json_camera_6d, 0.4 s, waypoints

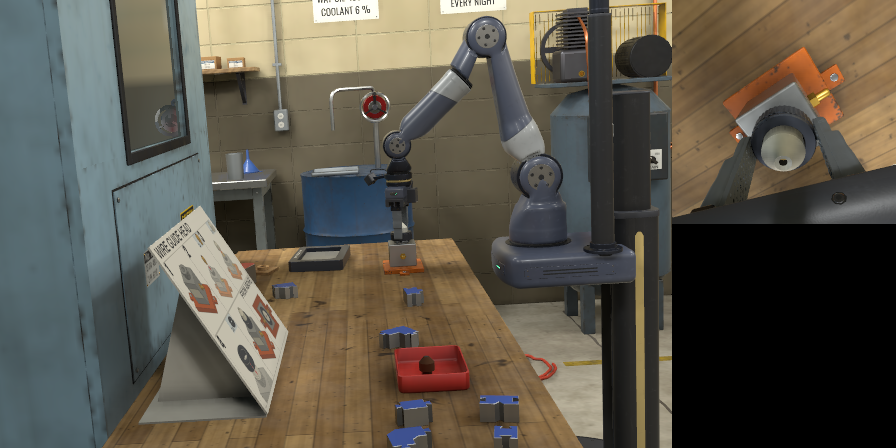R 166 21 2164, 6 98 16, 30 -17 94, 54. Base. Camera 476, -7 -98 -16
{"arm": {"position": [0.166, 0.021, 2.164], "rotation": [-0.950, 0.012, 0.311, 0.305, -0.172, 0.937], "gripper": 0.054}, "base": [0.000, 0.000, 0.000]}

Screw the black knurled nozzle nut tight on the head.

{"arm": {"position": [0.166, 0.021, 2.164], "rotation": [-0.820, -0.040, 0.571, 0.569, -0.169, 0.805], "gripper": 0.044}, "base": [0.000, 0.000, 0.000]}
